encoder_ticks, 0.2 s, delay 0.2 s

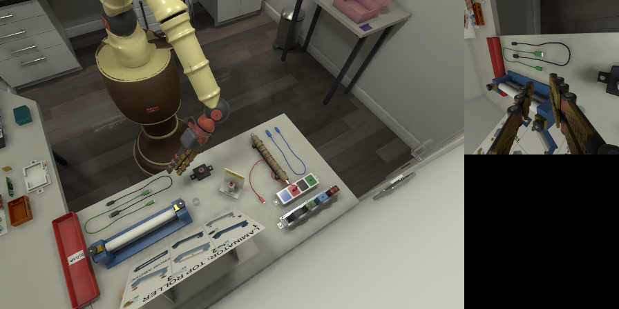R joints -21 24 35 83 -54 58 47, 639 25 959, 18 -67 -72, -13 71 -69, 28. Torso joints 246. Base. Camera 1048 52 1757, -43 21 -88, 37 93 4
1814,2321,2443,2994,1431,2709,2587,28,246,0,0,2048

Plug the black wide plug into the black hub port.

1887,2339,2429,2956,1517,2708,2650,28,246,0,0,2048
